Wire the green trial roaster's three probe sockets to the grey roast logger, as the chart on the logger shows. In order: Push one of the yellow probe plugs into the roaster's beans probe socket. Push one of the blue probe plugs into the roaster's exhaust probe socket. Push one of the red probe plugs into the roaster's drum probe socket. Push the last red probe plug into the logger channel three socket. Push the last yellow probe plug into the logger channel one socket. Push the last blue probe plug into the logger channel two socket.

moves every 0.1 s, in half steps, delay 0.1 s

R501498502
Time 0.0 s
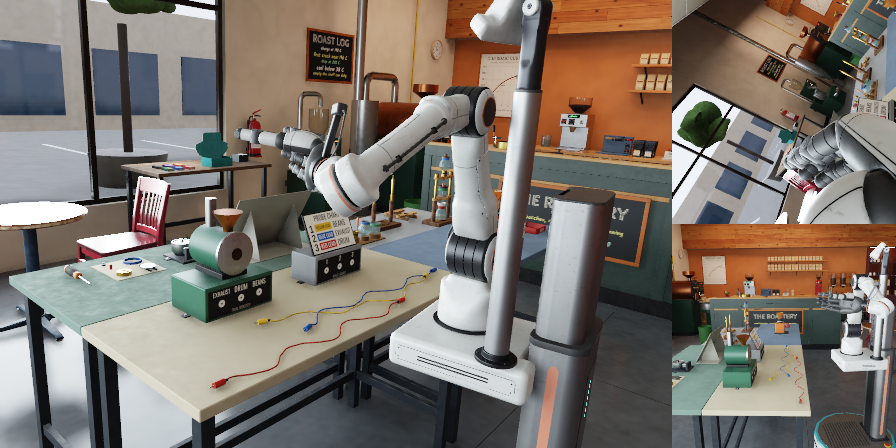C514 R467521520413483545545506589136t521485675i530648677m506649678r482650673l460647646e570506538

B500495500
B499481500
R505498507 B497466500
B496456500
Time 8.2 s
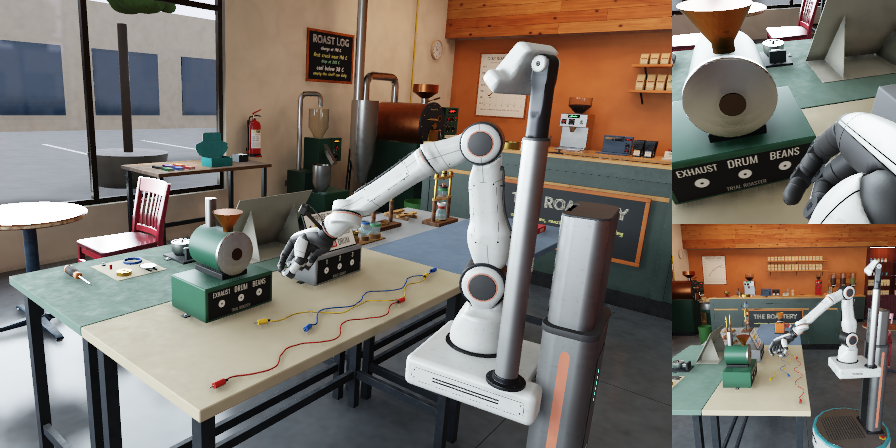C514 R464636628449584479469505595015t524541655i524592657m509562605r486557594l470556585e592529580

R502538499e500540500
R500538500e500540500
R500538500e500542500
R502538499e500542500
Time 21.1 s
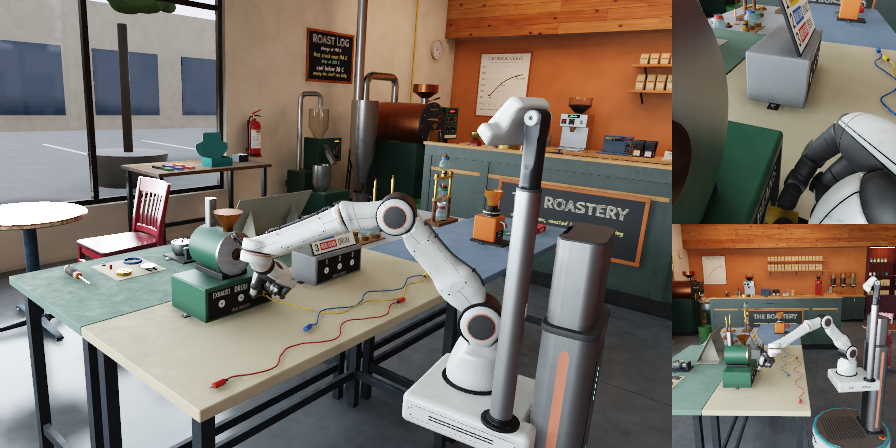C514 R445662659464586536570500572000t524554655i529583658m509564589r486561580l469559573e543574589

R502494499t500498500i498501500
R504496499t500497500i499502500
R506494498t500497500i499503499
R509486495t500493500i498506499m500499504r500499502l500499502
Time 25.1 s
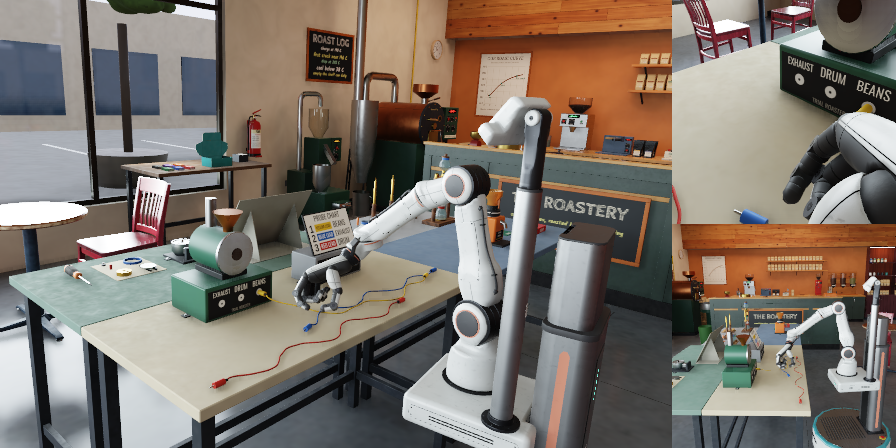C514 R490662627490584446403505525016t524541655i525593657m509561605r486557594l470555584e588554593

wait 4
R499500498
hold
hold
R502498499
hold
R498502494500502500500t500502499i500497499
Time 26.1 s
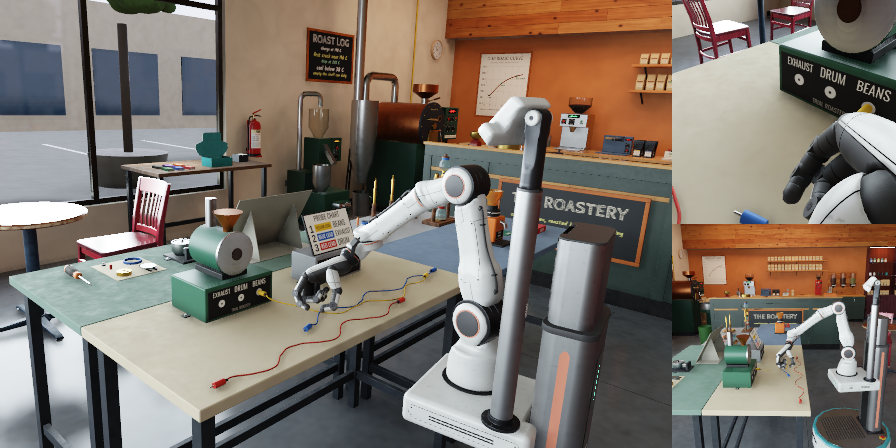C514 R490662627490584446403505525016t524541655i525593657m509561605r486557594l470555584e588554593

R495508487500506500500t501510496i501489496m500500497r500500497l501501498
R492518477500512500500t500502499i500497499m500501500r500499500l501500500
R487526471500518500500t501510497i501491497m500500498r500500498l500501498
R488534468500518500500t500497502i499504502m500500502r500500502l500500502
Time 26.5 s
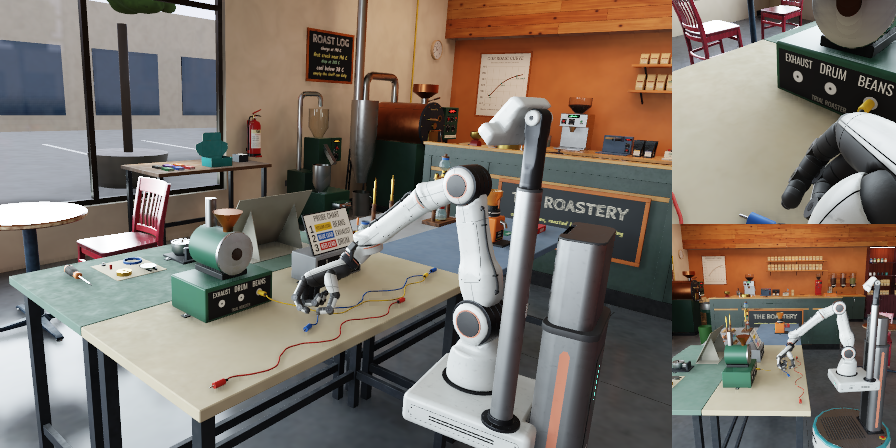C514 R488666623486584447406505533005t525547652i525586654m509562604r486557592l470556583e588553590

R490538474500514500500t500496502
R495534485
R497528492
R501518496
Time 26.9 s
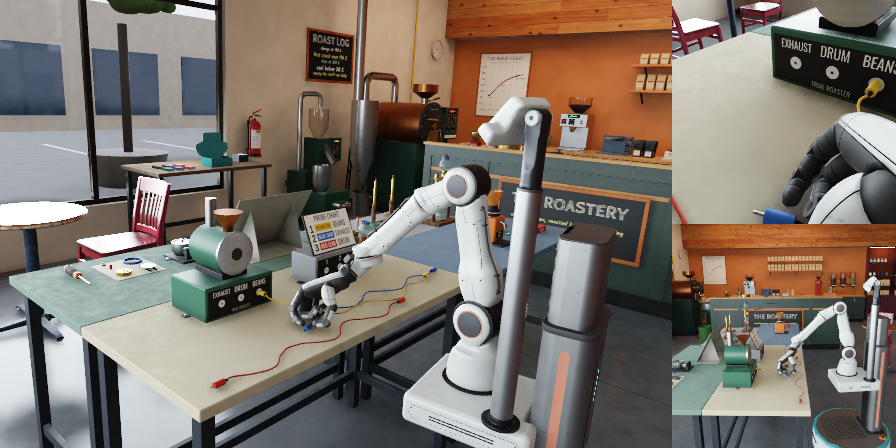C514 R486673619483584448408506539011t525544654i525590656m509562605r486557594l470555585e587554590

hold
hold
Rt500505500i500499501
Rt500507500i500497501
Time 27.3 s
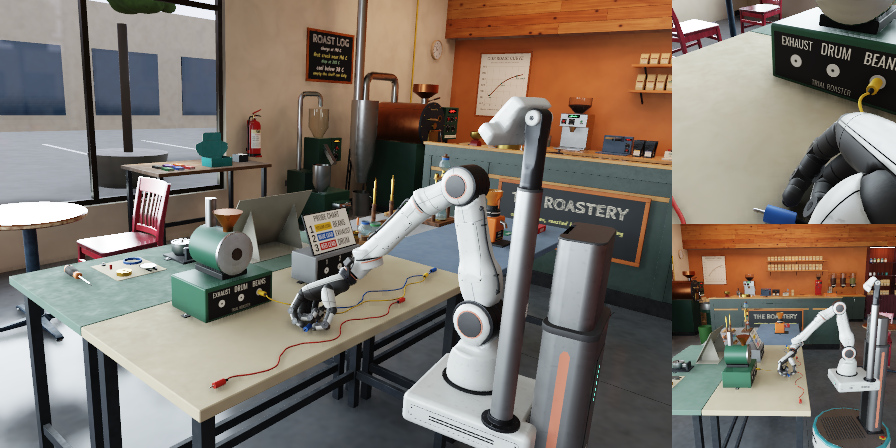C514 R486674619482584448408505539010t525545654i525589655m509561605r486557594l470555585e587554591

hold
Ri500497501
Ri500497501
Rt500501500i500497501
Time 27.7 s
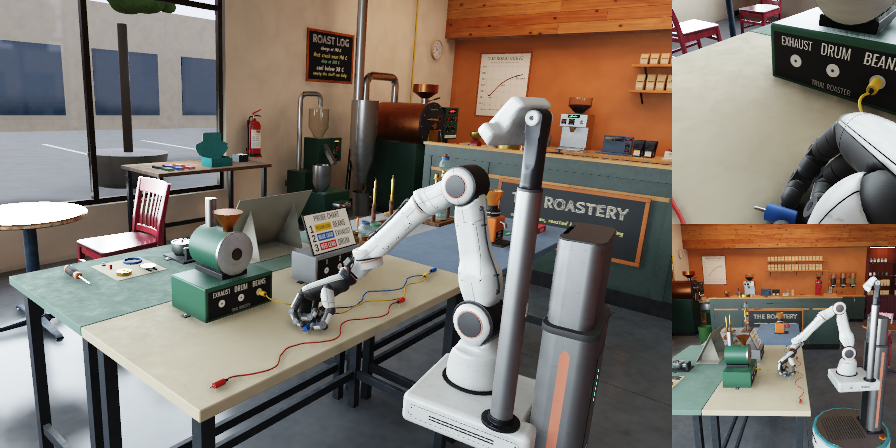C514 R486674619482584448408505539002t525550654i525586656m509561605r486557594l470555585e587554591

Rt500502500i500496501
Rt500500499i499500500r500500499
Rt500503498i500497499m500500497r500500497l500500497
Rt501507496i501494497m500499495r500500496l501500496
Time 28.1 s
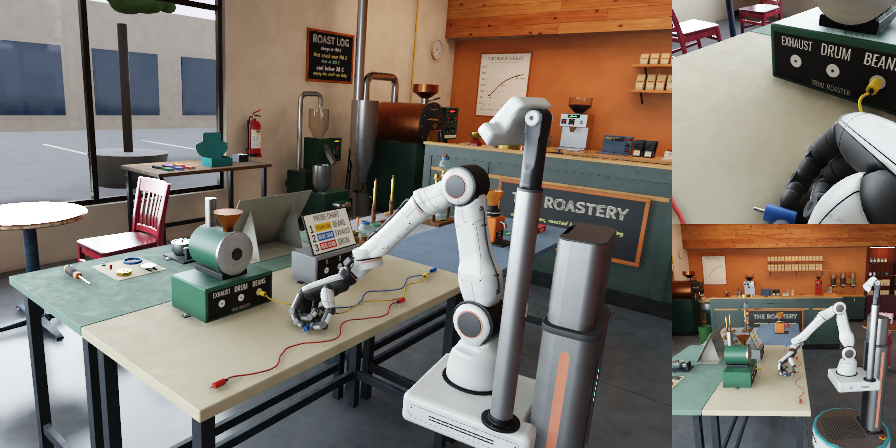C514 R486674619482584448408505539001t525551654i525584655m509562604r486557593l470556584e587554591

Rr500500496l501501496
Rt501507498i501494498m500500495r500500496l501501496
Rt501507498m500500495r500500496l501501496
Ri501493498m500500496r500501496l501501497
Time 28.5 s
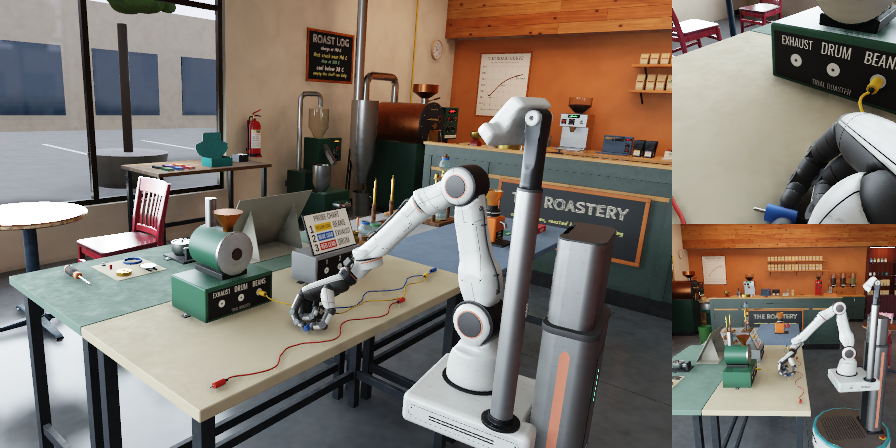C514 R486674619482584448408505539000t525552653i526583655m509561597r486557587l470557578e587554591

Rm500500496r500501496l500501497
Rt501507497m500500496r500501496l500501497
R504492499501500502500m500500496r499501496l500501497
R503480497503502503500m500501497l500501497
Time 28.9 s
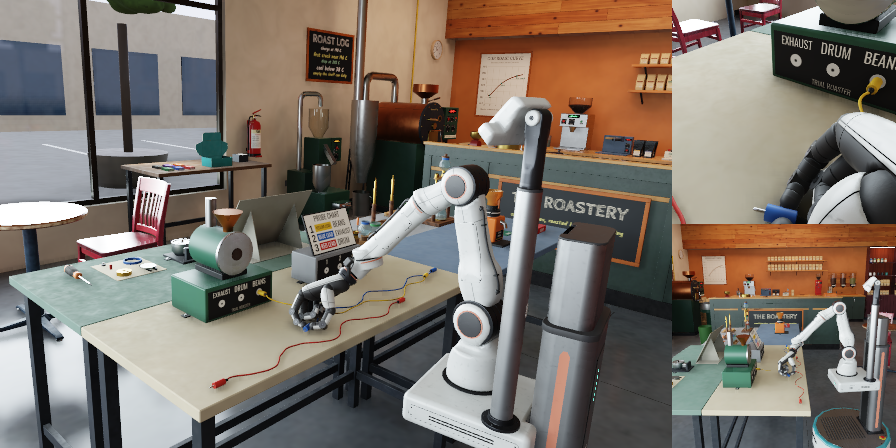C514 R486674619482584448408505539000t525552654i526583655m509561593r486558583l470558575e587554591

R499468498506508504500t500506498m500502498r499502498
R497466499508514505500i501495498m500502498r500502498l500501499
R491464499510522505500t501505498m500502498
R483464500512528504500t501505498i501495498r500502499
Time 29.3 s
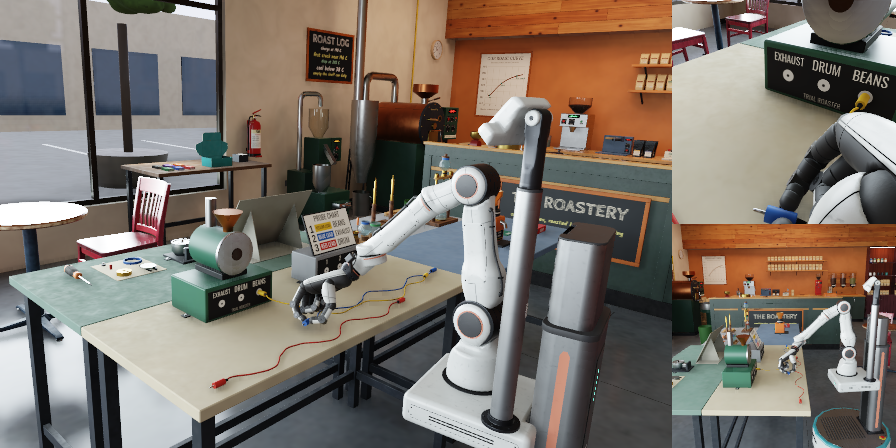C514 R484667619474586456413499549000t524552654i526583656m509564589r486560580l469560572e594552583

R471464498512532504500t501506497i501494497
R461466499513534506500t501507497i501493497
R454468497510536505500
R451472499508538505500t501508497i502492497
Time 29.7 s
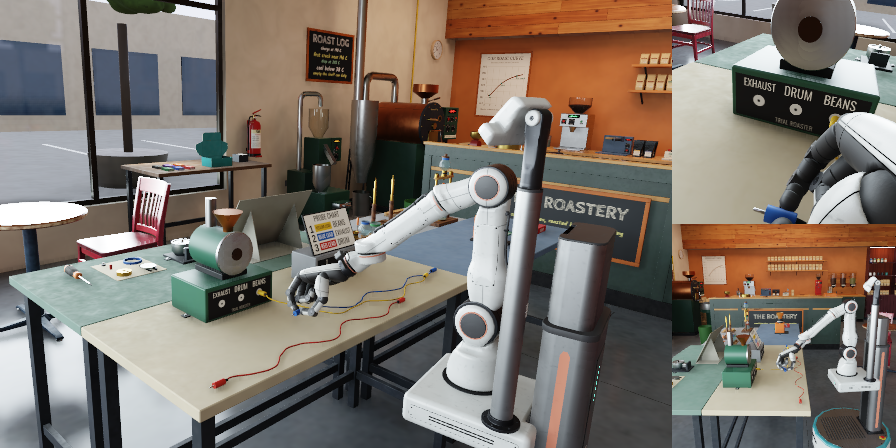C514 R477661620463588469425492566000t525552654i526582656m509564589r486561580l469560572e600551577

R446474498508538505500
R446480498507538502500
R446480498504538501500
R446484498503540501500
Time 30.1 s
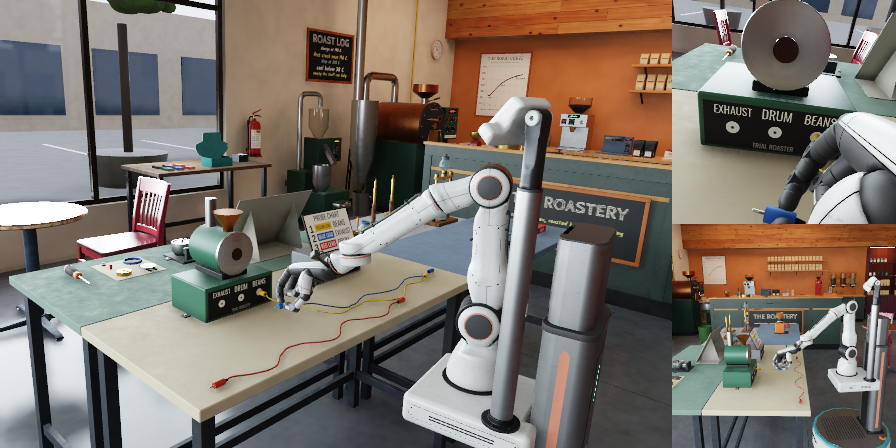C514 R465656621455588485447487584000t525552654i527582656m509564589r486561580l469560572e599551577

R446488498503540503500
R446492498503538501500
R448496498503538501500
R451500499501540502500
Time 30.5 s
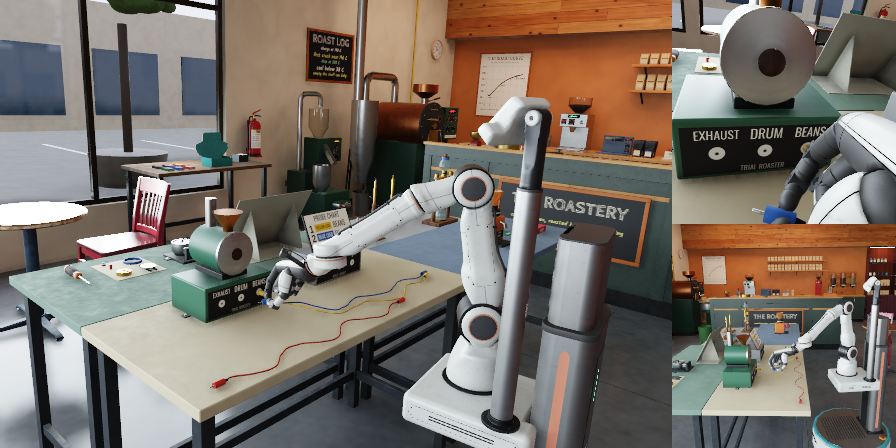C514 R452654621452588502477485596000t525552654i527582656m509564589r486561580l469560572e584553579

R455502499501538502500
R457502499501538502500
R460504500499538503500
R462506501498538505500
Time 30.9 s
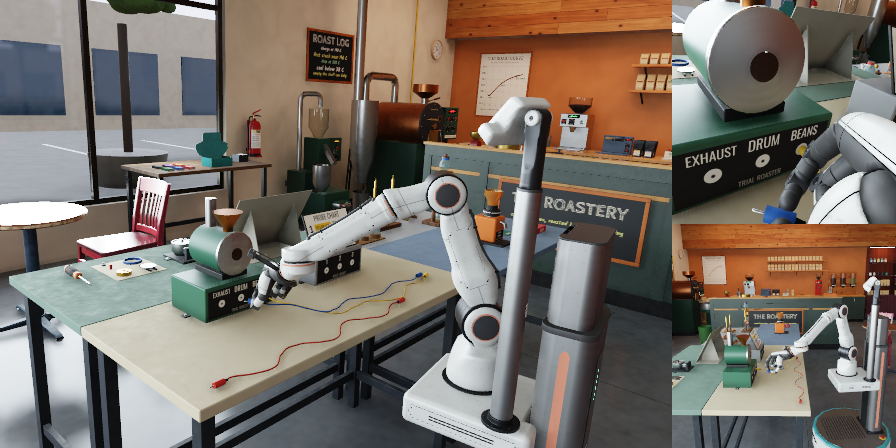C514 R443655621453587514503485599000t525552654i527582656m509564589r486561580l469560572e571557577

R462508501498536505500
R465508502498536505500
R467510503496538506500
R470510505495536508500
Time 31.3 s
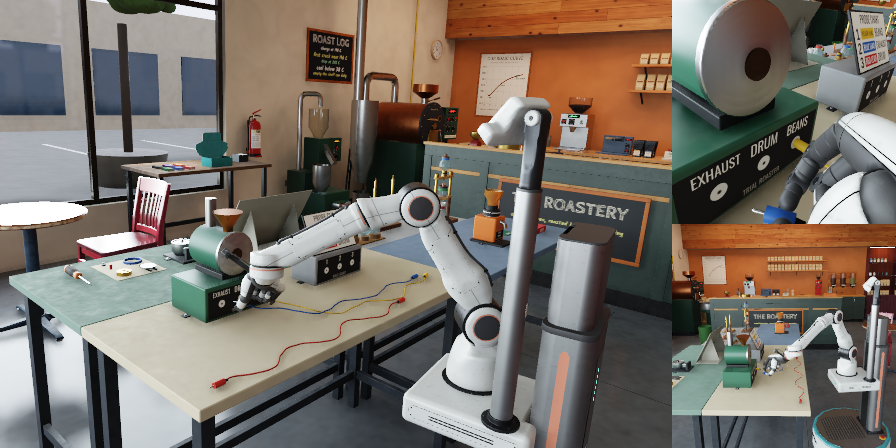C514 R435657622456586525531488594000t525552654i527582656m509564589r486561580l469560572e554565576

R472512506495536508500
R477512508495534508500
R480512509493532509500
R484512510494526506500
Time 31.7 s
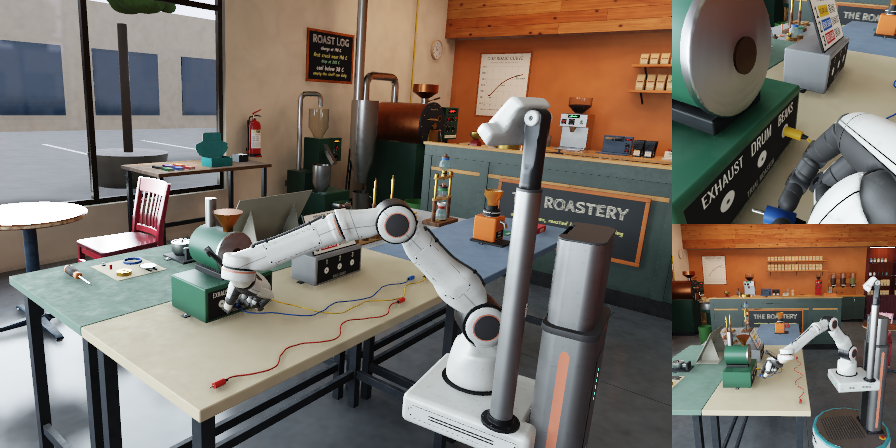C514 R429660623459585534559496581000t525552654i527582656m509564589r486561580l469560572e538578575

R485512512496520506500
R486512514498514505500
R493506509
hold
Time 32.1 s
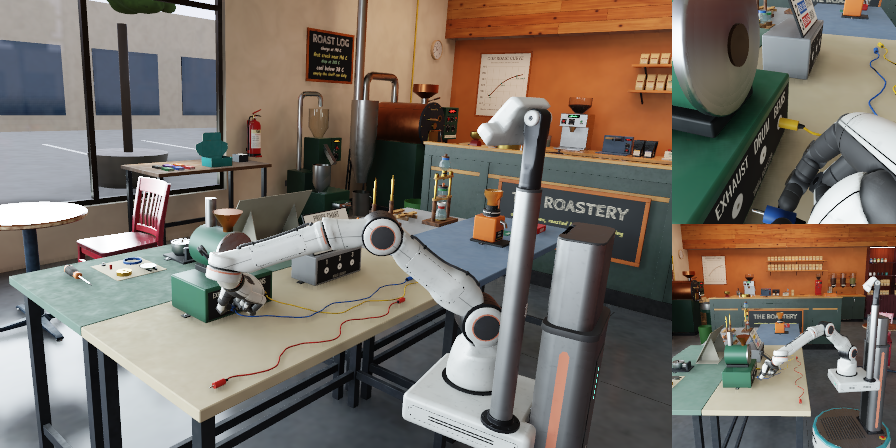C514 R426663626461584536567500574000t525552654i527582656m509564589r486561580l469560572e532585576

Rt501507497i500493497
R503498501t501505498i500496498
Rt501504498i500497498m500500501
hold
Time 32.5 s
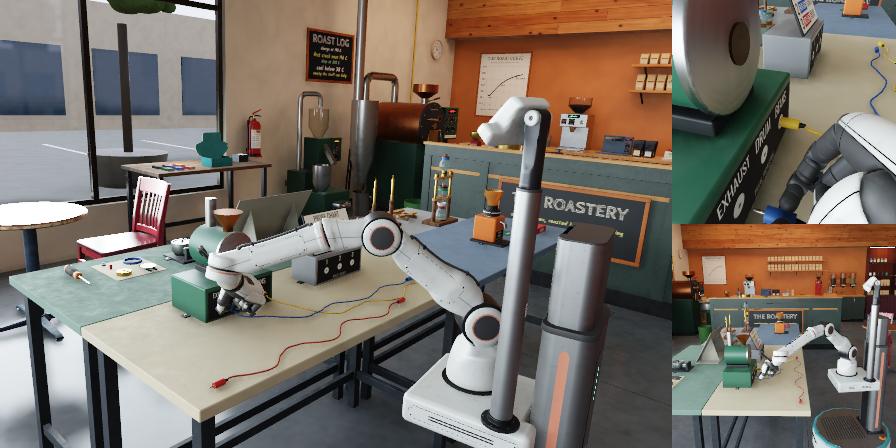C514 R426663626460584536567500574000t525552654i526582656m509564589r486561580l469560572e533585576

hold
R501496502497498499500t501506497i501494497m500499501r500500501l501499501
R500496506495496498500t501508497i501493497
R499496509497496497500r499500500
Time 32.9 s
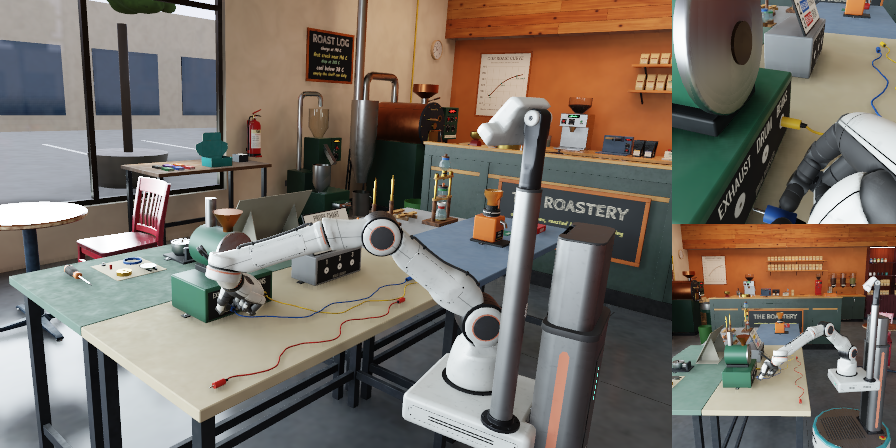C514 R426663626460585534566500575000t525553654i526582656m509563590r486561581l469559573e533584577

R496498508m500501499l500501499
R495498508r500500499
R495498508
R496498508
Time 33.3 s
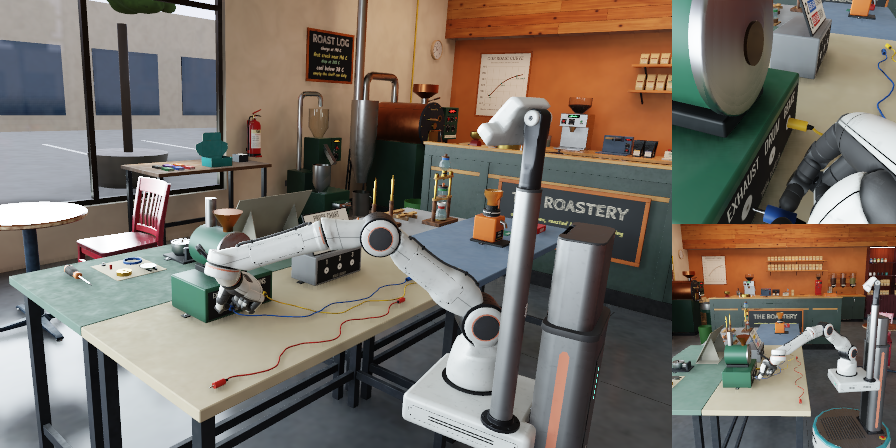C514 R424662628461586534565500576000t525553655i526583656m509564589r486561580l469560572e532586577

R496498506
R496498506
R496498506
R498498505
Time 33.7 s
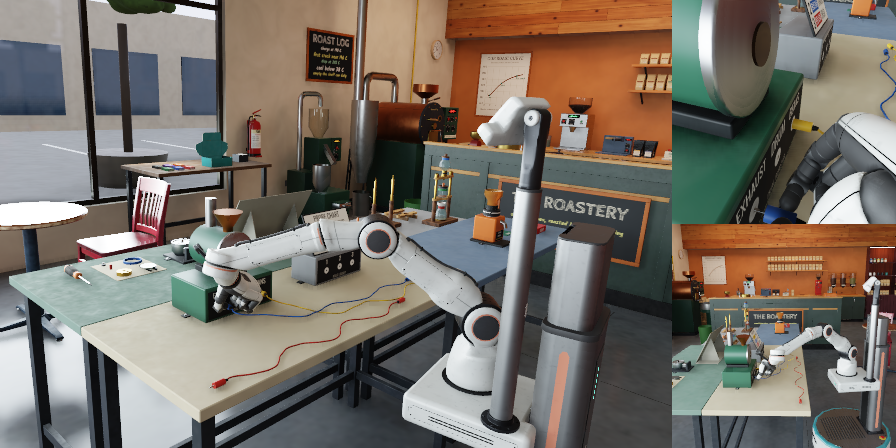C514 R423663629461586534565500576000t524553654i525583656m509564589r486561580l469560572e530587578

Rt501508496i502491496
Rt502510495i502489495
Rt502512494i502488494
Rt503515492i503485492
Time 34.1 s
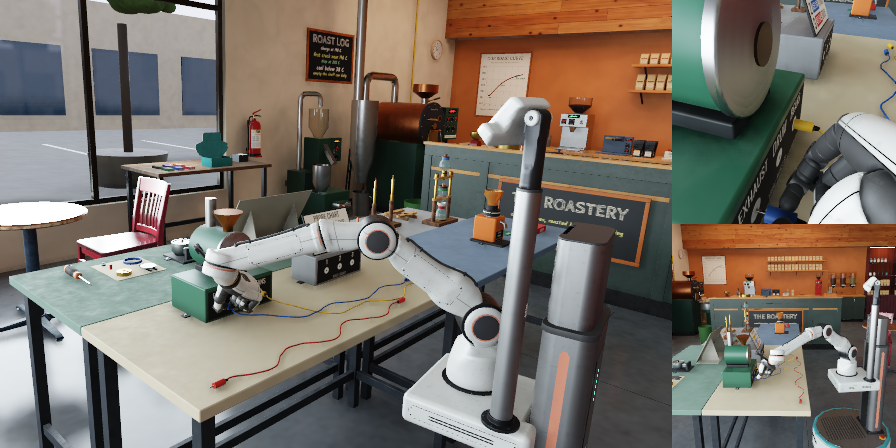C514 R423663629461586534565500576000t524553654i526583656m509564589r486561580l469560572e530588578

R497496503500502500500t504523487i505477486m500499501l501499501
R491494505500504500500t505530482i506472481
R488494509500506500500
R489496510498506501500t505530481i506471480m500501499
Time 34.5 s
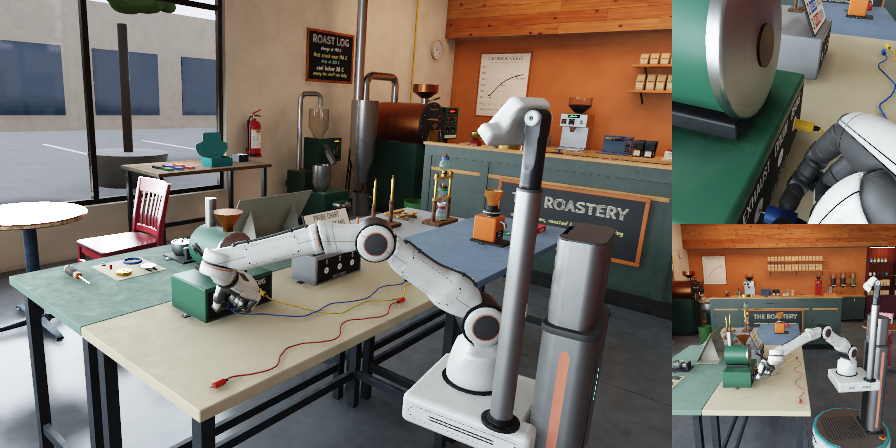C514 R422663629462586535567500574000t524554654i526583657m509563590r486561580l469559573e529589578

R487494511501504502500l500501499
R485494512i506470480
R485494512
R487492511
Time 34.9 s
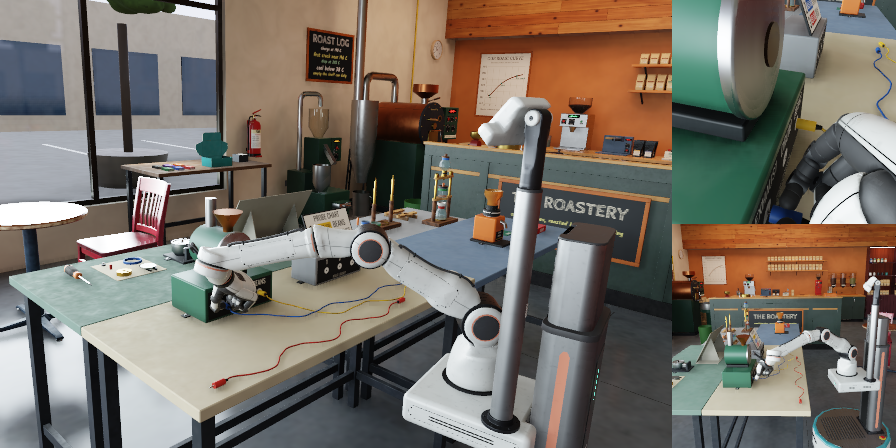C514 R420663631463586535569500572000t521554654i526583657m509564589r486561580l468560572e526595579

R490494508
hold
hold
R495494504
R501496502
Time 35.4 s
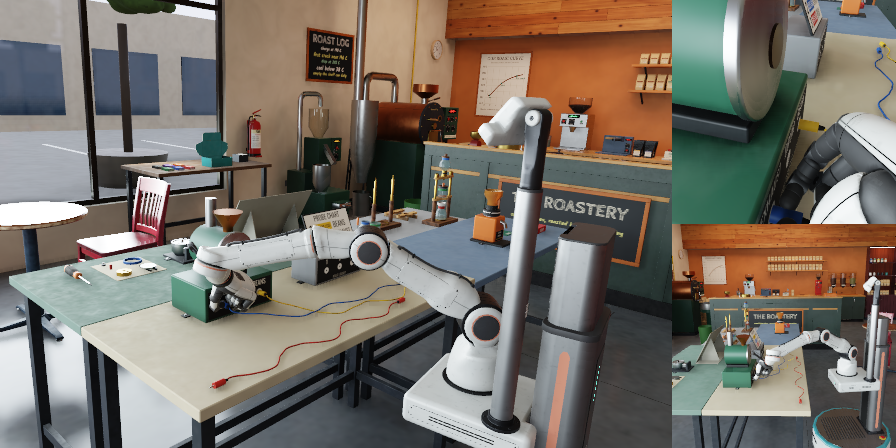C514 R419663631463586536569500572000t521555653i526583657m509564589r486561580l468560572e526595579

R502496499
R504496499
R504496499
hold
